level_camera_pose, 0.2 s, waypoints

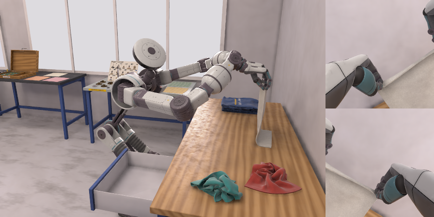R 625 391 1616, 42 90 -11, 87 -43 -23, 0, tips 20 51 153, 31 60 154, 6 64 155. L 690 404 1852, 42 90 -11, -87 43 22, 0, tips 19 -53 151, 26 -65 153, 4 -68 154. Base. Camera 1587, 0 31 95, 100 0 0
R656598654542590489587457477000t500500500i500500500m500500500 L672601713542590489413543522000t500500500i500500500m500500500 B500500500

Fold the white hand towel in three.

R651603655539591489588459477000t506533485i497480490m501489494 L667606714540591489412541523000t506472487i503518492m502511495
